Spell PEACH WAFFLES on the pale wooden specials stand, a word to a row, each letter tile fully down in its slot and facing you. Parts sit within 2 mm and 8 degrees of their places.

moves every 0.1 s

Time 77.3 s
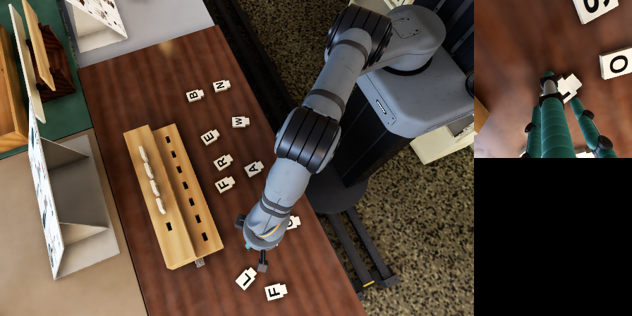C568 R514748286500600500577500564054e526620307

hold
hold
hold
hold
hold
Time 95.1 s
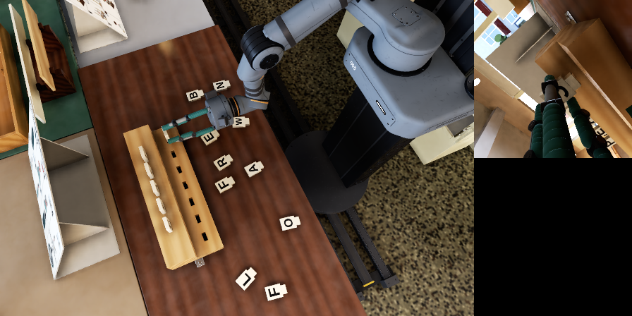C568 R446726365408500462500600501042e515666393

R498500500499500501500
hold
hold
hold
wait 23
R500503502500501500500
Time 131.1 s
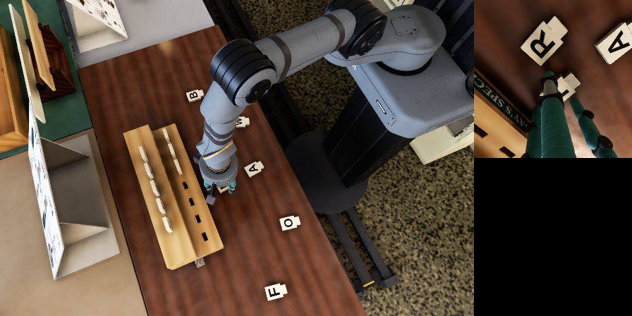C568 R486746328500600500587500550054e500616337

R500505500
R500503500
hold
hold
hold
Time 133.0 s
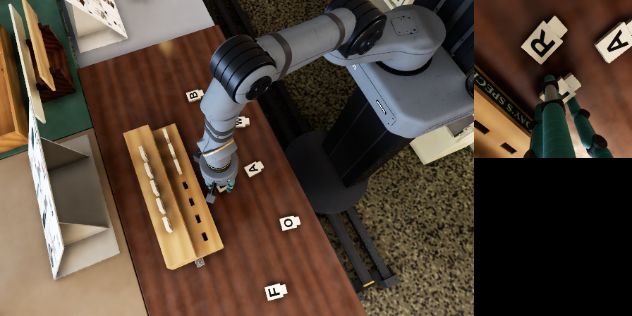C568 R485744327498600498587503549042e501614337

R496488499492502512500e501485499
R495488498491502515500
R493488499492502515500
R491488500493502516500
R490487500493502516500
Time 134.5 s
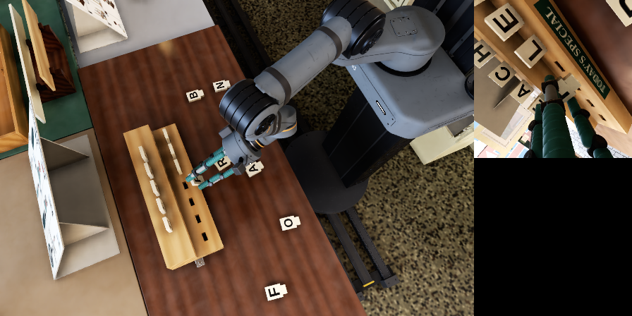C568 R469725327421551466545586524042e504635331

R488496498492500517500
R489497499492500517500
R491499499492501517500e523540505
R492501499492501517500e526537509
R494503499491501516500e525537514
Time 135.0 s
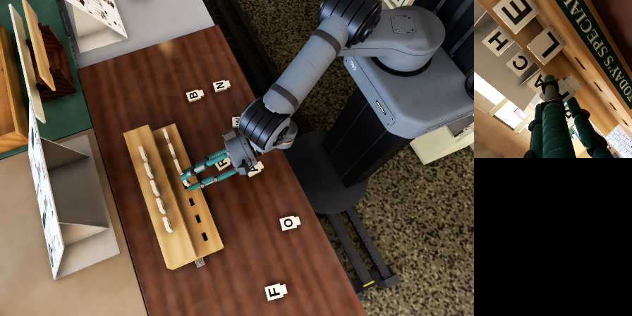C568 R463724326409518462516598510042e513655333

R495505499491501515500e522538517
R496505499493501512500e518531516
R498504499495500508500e512520514
hold
R500501500
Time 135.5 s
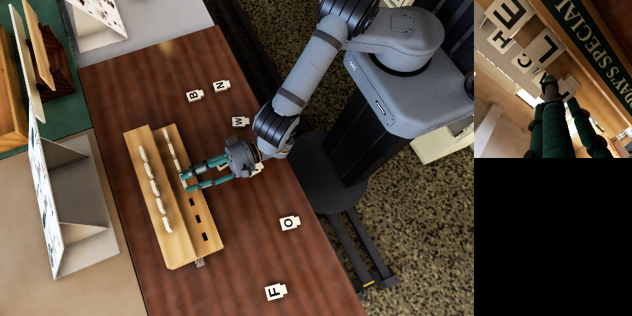C568 R462726326408500462499600500042e521670341

R500501500
hold
hold
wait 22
R499503503499501500500
R498507505
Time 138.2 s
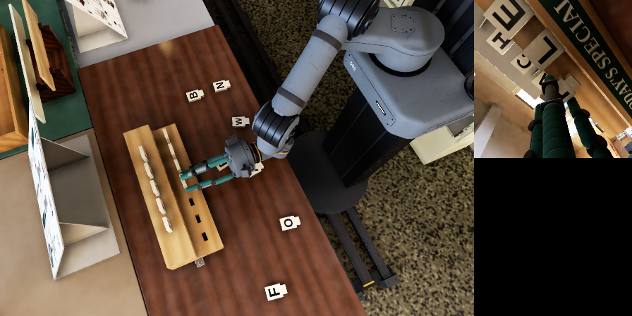C568 R462727326407500462500600500042e521670341

R498508503
R499507501e502505506
R500507500e505504506
R501509501e505507506
R501511501e504508505
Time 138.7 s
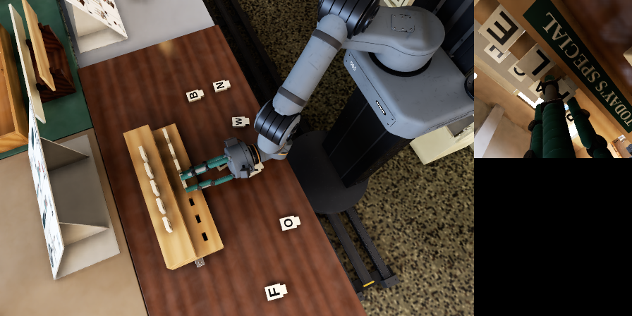C568 R461731327407499463499600499042e523674345

R500511500e503507505
hold
R501502500
hold
hold
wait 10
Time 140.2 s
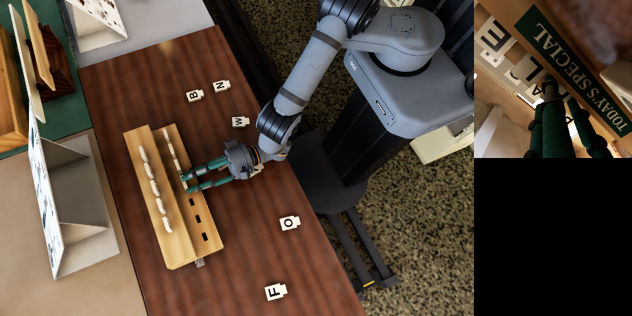C568 R461734327407499463499600499042e524676346

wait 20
R500500500500500500500
hold
hold
hold
R500500500500500500514
R500500500500500500507
hold
hold
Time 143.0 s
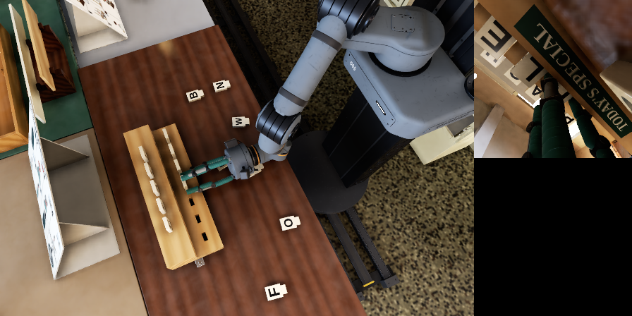C568 R461734327407499463499600499049e524676346

R502500501
R510499504
R516498505501501498505e517492495
R514495502505503492500e516475483
R512493496508504487500
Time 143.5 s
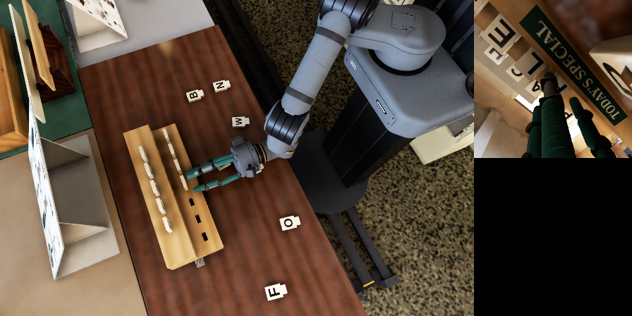C568 R466733329407503463502600501052e529671343

R513493489508504484500
R515494482507504484500
R519496477506503483500
R522497472505503483500
R525499466504502482500
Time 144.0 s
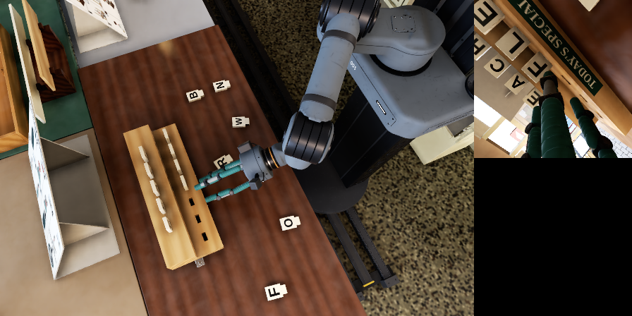C568 R475730320411535471533594513054e535646320

R528501461503501481500
R529502458502500481500
R529502456501499481500
R529503456501499481500
R528504457500499481500
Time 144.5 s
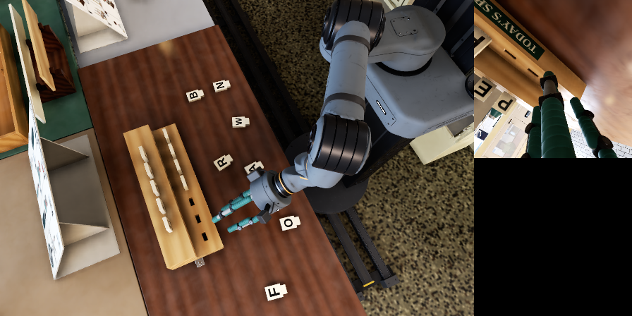C568 R492731295431567473565574516054e541623307

R527505459499498481500
R525505461498497481500
R524505462498497480500
R523506463499497480500
R523506464500497481500
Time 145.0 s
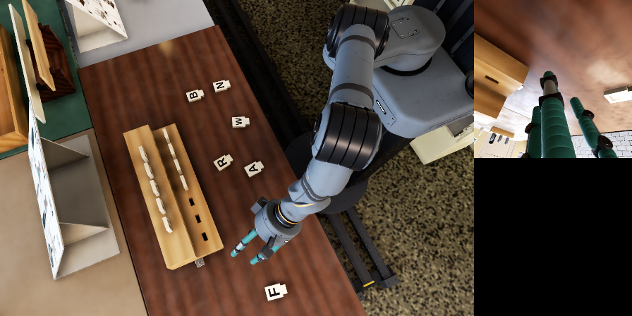C568 R505734274459586469586548518054e539612305

R522506464502497481500
R521507465504497481500
R519507468505497483500
R515506474505498487500
R512505479505499491500
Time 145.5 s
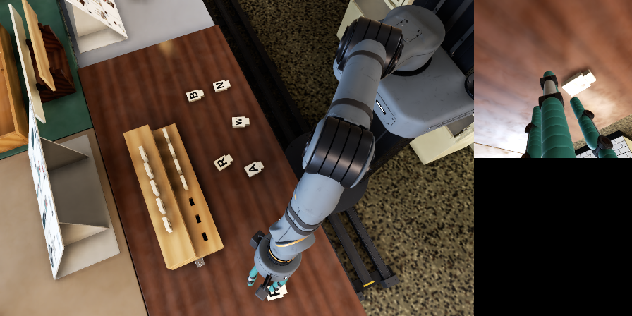C568 R516737258487596474595520524054e536613297

R512505482506499492500e507510482
R512506484509500493500e511518485
R508508489513502495500
R505508493514503498500
R502506497511503500500
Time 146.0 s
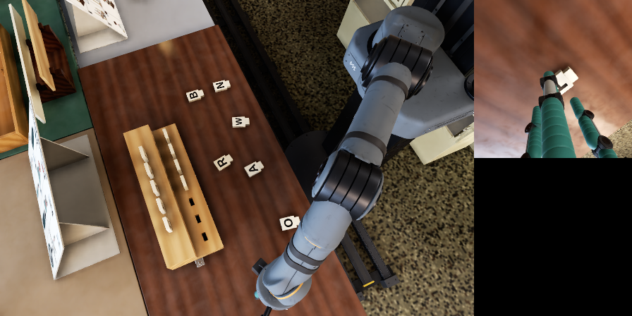C568 R521741250500600492597502526054e542624288

R501503499506502500500
R500501500502501500500
hold
hold
hold
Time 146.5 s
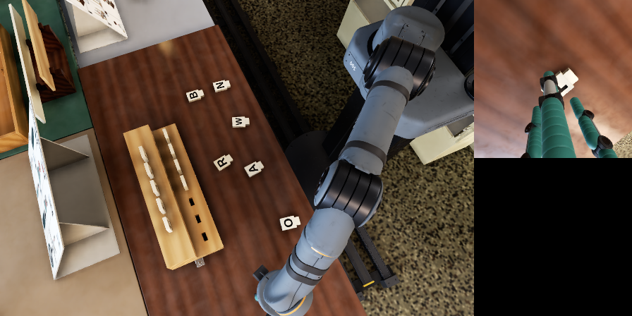C568 R521742249500600500597500523054e543628287

hold
R501507500
R501513499
R501513499501501500500
R500509500500500500482
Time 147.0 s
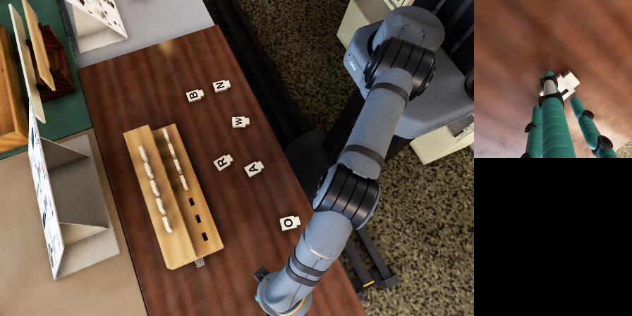C568 R522746249500600501597500523054e543632287

R500505500
R499503500500500500500
hold
hold
hold
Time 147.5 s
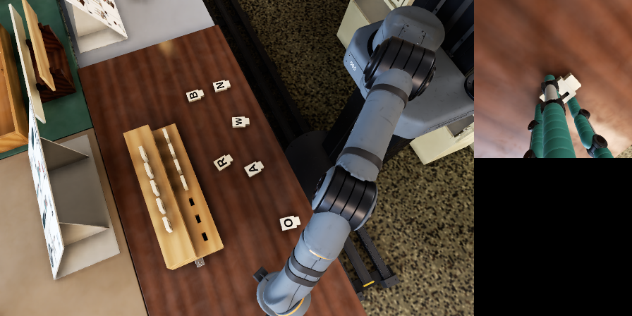C568 R522747249500600501597500523042e543634287

hold
R500501500500500500504
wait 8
R500494500
R500488500499500501500
R497486502494498503500
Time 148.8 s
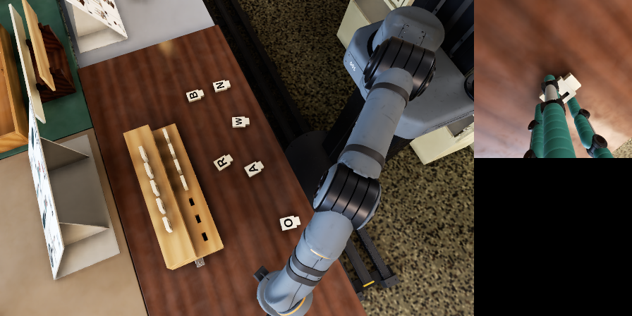C568 R522744249499600498597502523042e543631287

R494488506490497504500
R490488512488497506500
R486488515489498508500
R487491515492500508500
R491494511495500506500
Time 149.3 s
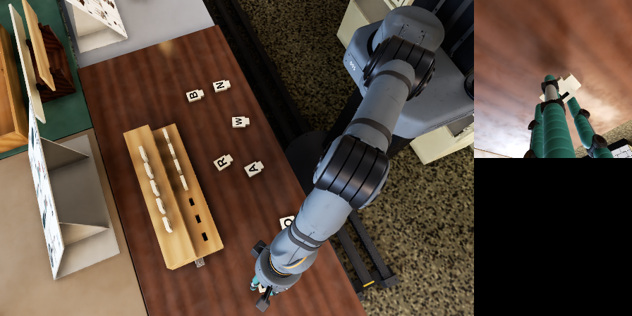C568 R516739255486597479595519525042e540614291

R493495508497500505500
R492495509497500505500
R491495512497500507500
R486494516496501510500
R481492521496502514500
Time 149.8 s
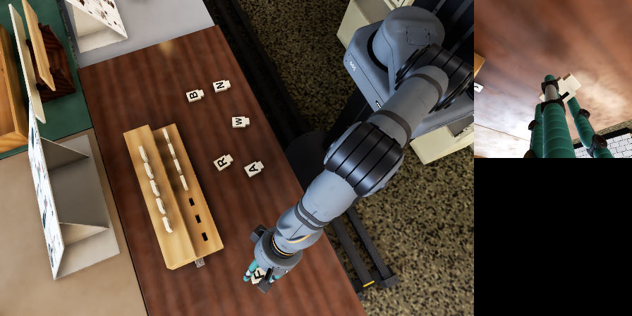C568 R510735262473592472592534522042e544612296

R478491526497502516500
R475490529499502518500e511504516
R473490531500502519500
R474491532500503519500
R473491532500503519500
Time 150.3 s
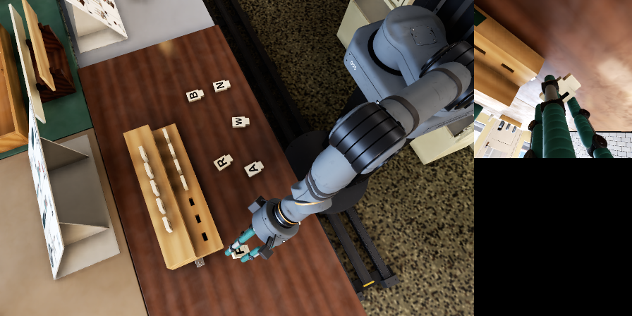C568 R497730278444577470576562518042e548614305

R472491534501502519500
R471491535500502518500
R471492535498502518500
R470494534497501519500
R471495533497501519500
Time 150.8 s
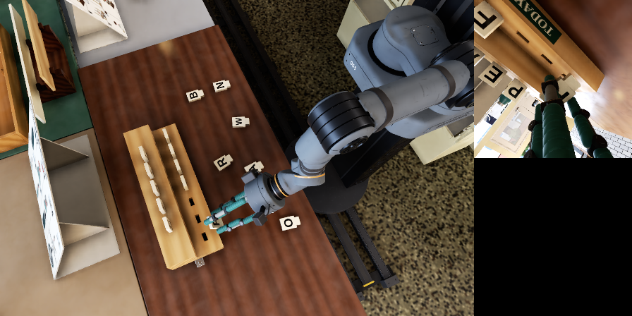C568 R481725297420553470551585514042e543625318

R473496530496501518500
R476497526495500517500
R480498522495499517500
R483500519494499518500
R486502515494498518500
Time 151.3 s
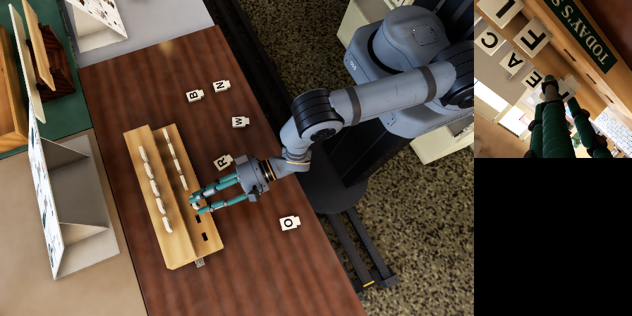C568 R470725310408521466520598506042e539647334

R489505511494497517500
R492505506495498514500
R496504503496498510500
R499503501498499506500
hold
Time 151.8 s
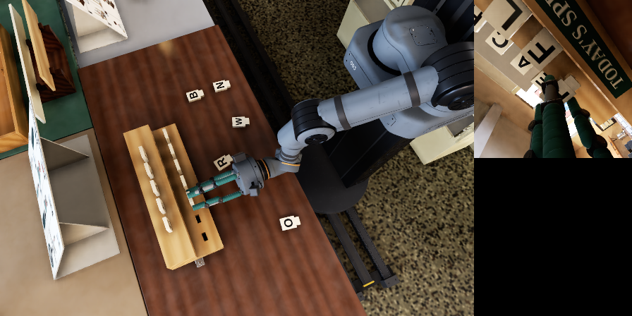C568 R468727313407500462500600500042e542668341

hold
hold
hold
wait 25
R498503503
R497506506
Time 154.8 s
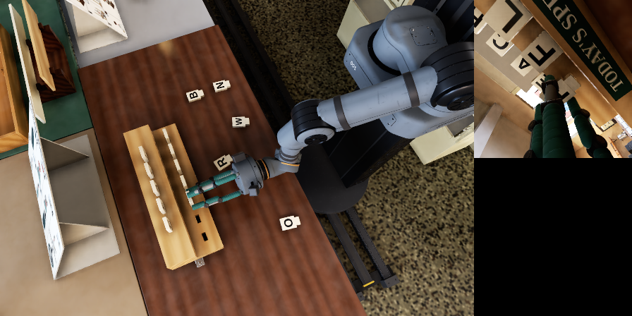C568 R467727313407500462500600500042e542668341

R498507504
R499506502
R500507500
R501510500
R500511500
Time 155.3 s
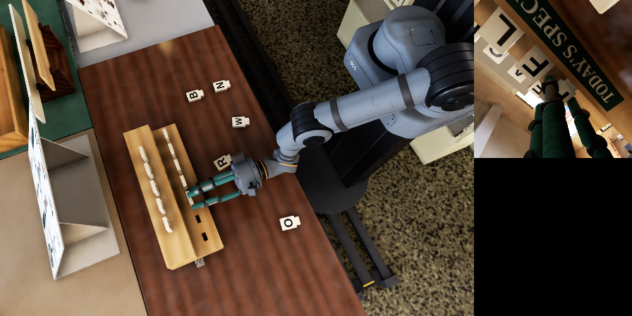C568 R467732314407500462500600500042e543673342

R500511500
R500506500
hold
hold
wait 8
R501501500500500500514
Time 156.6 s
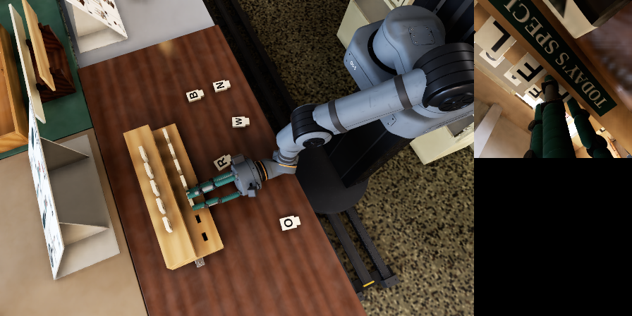C568 R467734314407499462499600500042e543676342

R501501500500500500507
hold
hold
hold
R506499503
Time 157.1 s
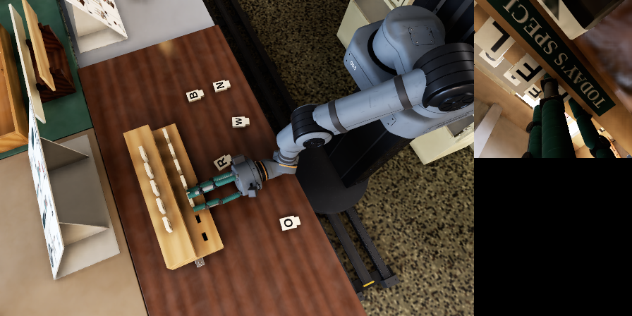C568 R467734314407499462499600500049e543676342

R514498506500500499505
R518495508503499494500
R517492508507498489500
R516491508508498486500
R516493508507498484500
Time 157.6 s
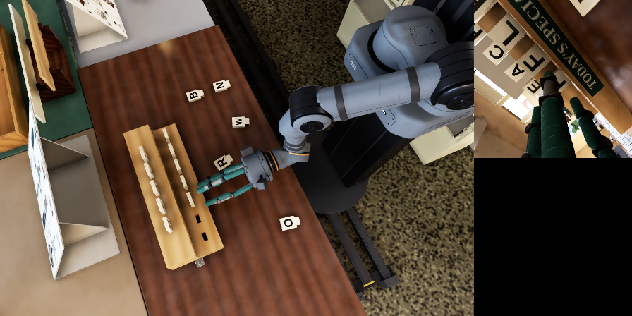C568 R476731319409516461514599508054e539660347

R516496509507499484500
R516498510508500484500
R517499511508500484500
R517500511508499484500
R518502512508499483500
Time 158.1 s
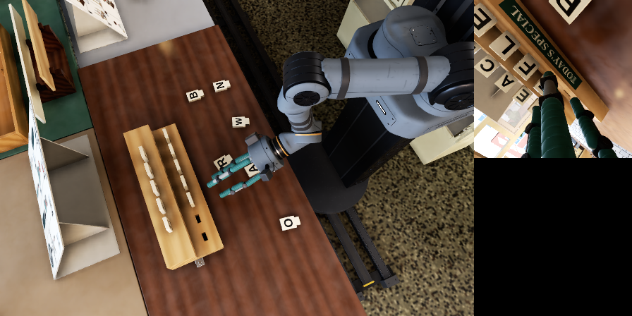C568 R485730324419548465543588522054e533636350

R518503512508500483500
R518504512508500484500
R518505512508499484500
R518506513509499483500
R518506513509499483500
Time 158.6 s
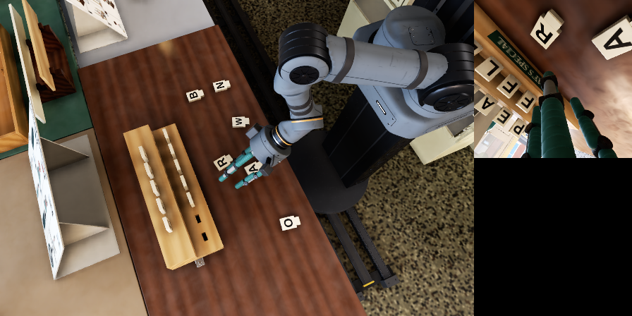C568 R494732330436572473565569532054e528619350

R517507512509499484500
R516508512509499484500
R516508511509499483500
R514508510509499483500
R512509510508499484500
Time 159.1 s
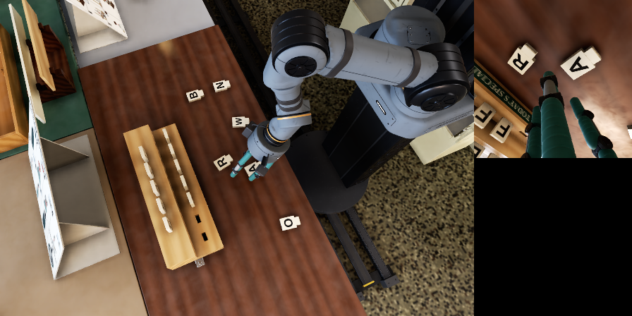C568 R503736336462591486581540543054e524609346

R511509509508499484500
R510509507507499483500
R508509505507499483500
R506508504505499485500
R504506501503499489500
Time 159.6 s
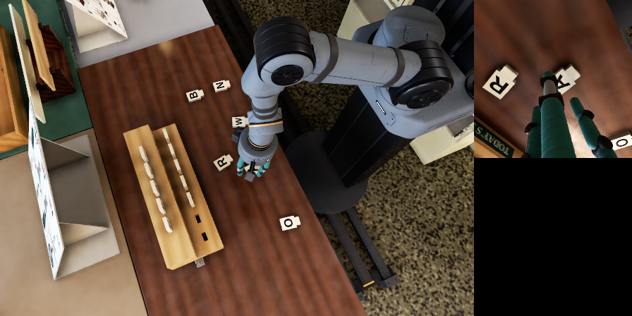C568 R509741340495600499588505548054e516608341

R502503501501500494500
hold
hold
R500507501
R500514502
